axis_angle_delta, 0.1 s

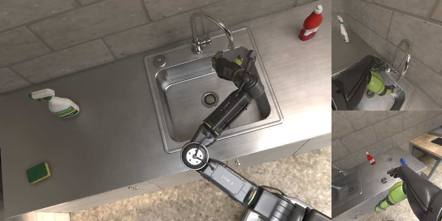R 446 -68 1299, -16 73 -66, 99 9 -13, 96, tips 15 -12 123, 21 106 124, 4 106 125, -13 107 122, -28 104 102. L 463 614 1189, 72 20 -66, 28 -96 1, 56, tips 15 -11 125, 21 -82 125, 4 -82 125, -12 -83 122, -28 -85 109. Camera -67 350 2363, 18 29 -94, 52 -84 -16

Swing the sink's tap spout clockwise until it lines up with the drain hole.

right position: 0.1 0.1 -0.1
left position: 1.1 0.4 -0.6; rotation: -0.19 0.03 0.98 0.6; gripper: 5.6; thumb: 0.0 0.0 0.0; index: 0.0 0.0 0.0; middle: 0.0 0.1 0.0; ring: 0.0 0.0 0.0; little: 0.0 0.0 0.0
